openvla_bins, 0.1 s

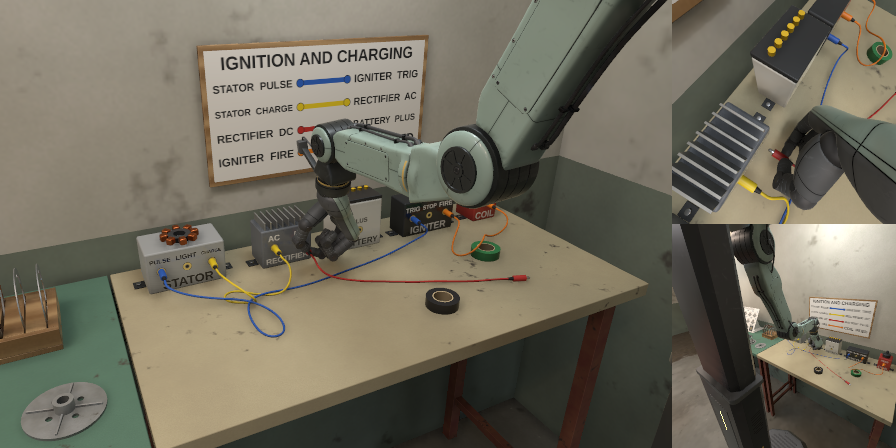R -59 64 1113, -60 76 24, 70 35 62, 0, tips 22 43 127, 25 67 130, 8 54 76, -13 51 67. Base. Camera 562, 1 -91 -42

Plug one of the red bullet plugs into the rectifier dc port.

126 127 131 128 128 128 0 128 128 128 128 128 128 128 128 128 128 128 128 128 128 128
